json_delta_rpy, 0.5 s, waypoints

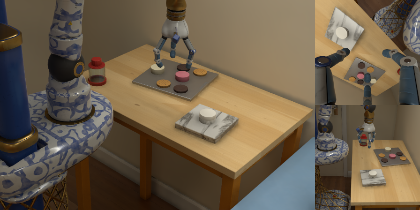R 370 -166 218, -2 1 -100, -20 98 1, 85, tips 0 -55 147, 42 24 147, -42 24 147. Base. Camera -833 -1160 983, 64 57 -52, 67 -74 2

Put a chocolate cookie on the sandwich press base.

{"arm": {"position": {"x": 90.5, "y": 51.0, "z": -57.9}, "rotation": {"roll": 0.0, "pitch": -0.8, "yaw": 7.0}, "grip": 0.44, "thumb": {"thumb_x": 0.0, "thumb_y": 10.4, "thumb_z": -0.8}, "index": {"index_x": -11.4, "index_y": -7.0, "index_z": -4.5}, "middle": {"middle_x": 11.4, "middle_y": -7.0, "middle_z": -4.5}}, "base": {"forward": 0.3, "left": 0.0, "turn_left": 0.0}}
